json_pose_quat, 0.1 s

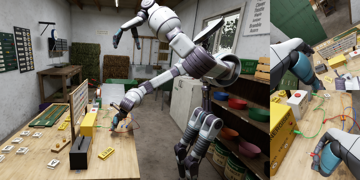R 776 74 45, 41 26 -87, -13 -93 -34, 0, tips 23 45 133, 27 69 137, 9 56 78. L 697 138 655, 0 0 -100, -100 0 0, 119, tips 21 14 152, 30 -130 154, 6 -130 154. Base. Camera 867 1074 643, -23 -94 -26, -97 23 6
{"right": {"position": [0.776, 0.074, 0.045], "rotation": [0.156, -0.962, 0.102, -0.199], "gripper": 0.000, "thumb": [0.023, 0.045, 0.133], "index": [0.027, 0.069, 0.137], "middle": [0.009, 0.056, 0.078]}, "left": {"position": [0.697, 0.138, 0.655], "rotation": [0.001, 0.707, -0.707, 0.002], "gripper": 0.119, "thumb": [0.021, 0.014, 0.152], "index": [0.030, -0.130, 0.154], "middle": [0.006, -0.130, 0.154]}, "base": [0.000, 0.000, 0.000]}

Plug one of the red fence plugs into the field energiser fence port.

{"right": {"rotation": [0.157, -0.962, 0.101, -0.199], "thumb": [0.024, 0.056, 0.128], "index": [0.030, 0.053, 0.126], "middle": [0.009, 0.057, 0.075]}, "left": {"position": [0.698, 0.138, 0.655]}}
